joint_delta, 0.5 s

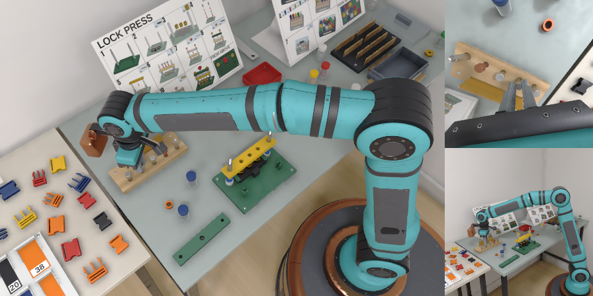R joints -15 13 97 0 70 -4, 746 183 55, 0 0 -100, -32 95 0, 14. Camera 304 525 949, 26 -47 -84, -88 -48 0

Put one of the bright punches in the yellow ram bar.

R508457485498557492486
